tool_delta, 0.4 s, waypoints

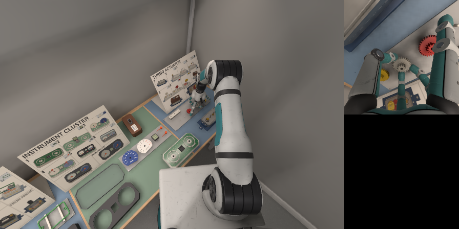R 184 880 691, 0 100 0, -69 0 72, 40, tips 0 -27 146, 104 -34 137, 17 23 146, -17 23 146, -104 -34 137. Camera 1763, 0 83 56, 100 0 0

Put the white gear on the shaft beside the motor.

R501493449500500500486t500508497i491503506m495495498r505494497l509503506
